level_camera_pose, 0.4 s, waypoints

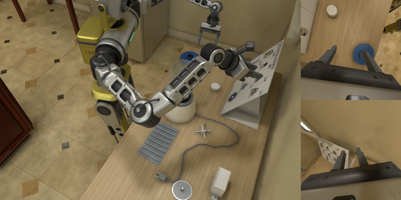R 366 604 626, 85 51 14, 16 0 -99, 34. L 318 891 1157, -15 92 -36, -91 1 42, 84. Base. Camera 1047, -1 77 64, 100 1 0
R592651406585551514516500401034 L580723539485592464409501542084 B500500500

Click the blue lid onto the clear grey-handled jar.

R591651406 L566735551503575434400501497084
